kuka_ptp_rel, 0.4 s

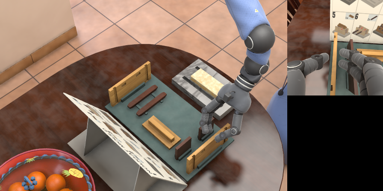R joints 99 2 -111 98 -57 -36 -107, 826 255 144, 64 23 -73, 33 -94 0, 24, tips 0 -27 175, 15 20 177, -15 20 177. Torso joints 662. Camera 1318 983 1469, -21 -58 -79, -92 39 -5

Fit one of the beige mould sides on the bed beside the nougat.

PTP_REL {A1 -2.05, A2 -0.41, A3 -1.57, A4 -1.63, A5 2.77, A6 -1.73, A7 -1.96}
GRIP(23.2)
SET_thumb({thumb_x 0.0, thumb_y -1.0, thumb_z 1.3})
SET_index({index_x 0.0, index_y 3.3, index_z 1.0})
SET_middle({middle_x 0.0, middle_y 3.0, middle_z 1.0})
